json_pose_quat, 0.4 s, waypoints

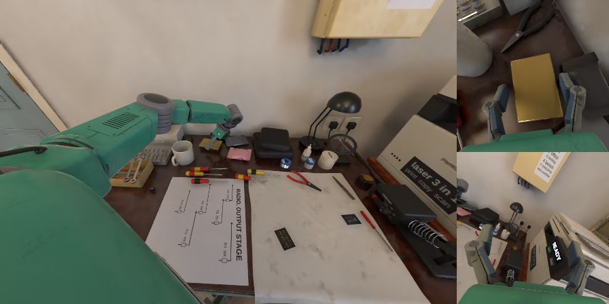R 459 -328 437, 84 54 -7, 53 -79 31, 116. L 594 523 33, -21 53 -82, 93 36 0, 86. Base. Head 36 40. Camera 111 49 529, 62 45 -65, 59 -81 0
{"right": {"position": [0.459, -0.328, 0.437], "rotation": [0.085, -0.661, -0.314, -0.676], "gripper": 0.116}, "left": {"position": [0.594, 0.523, 0.033], "rotation": [0.248, -0.539, -0.787, -0.169], "gripper": 0.086}, "base": [0.000, 0.000, 0.000], "head": [0.629, 0.699]}

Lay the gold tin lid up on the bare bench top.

{"right": {"rotation": [0.084, -0.661, -0.314, -0.677]}, "left": {"position": [0.593, 0.526, 0.016], "gripper": 0.062}, "head": [0.627, 0.699]}
